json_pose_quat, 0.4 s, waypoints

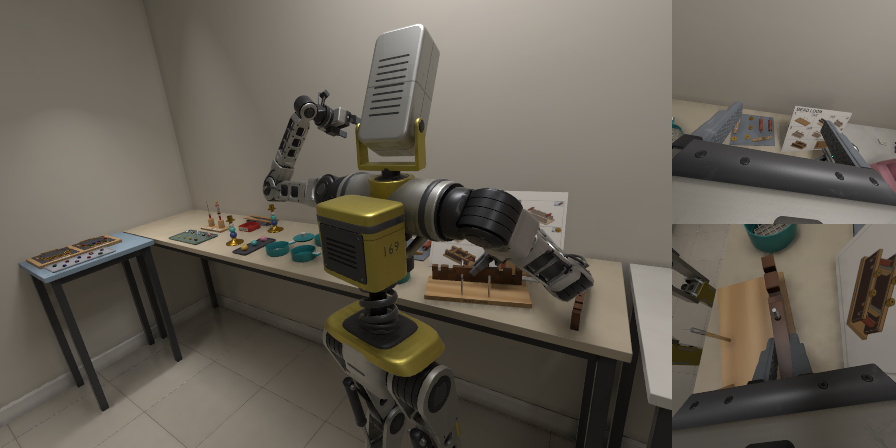R 425 13 58, -31 55 -78, 87 50 1, 18. L 298 384 525, 90 -4 -43, 4 -98 18, 110. Base. Camera -535 -520 592, 58 75 -31, 76 -64 -11
{"right": {"position": [0.425, 0.013, 0.058], "rotation": [0.287, -0.473, -0.816, -0.169], "gripper": 0.018}, "left": {"position": [0.298, 0.384, 0.525], "rotation": [0.067, 0.842, 0.065, 0.532], "gripper": 0.110}, "base": [0.000, 0.000, 0.000]}

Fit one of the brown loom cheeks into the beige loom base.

{"right": {"position": [0.426, 0.013, 0.057], "rotation": [0.286, -0.473, -0.816, -0.169], "gripper": 0.029}}
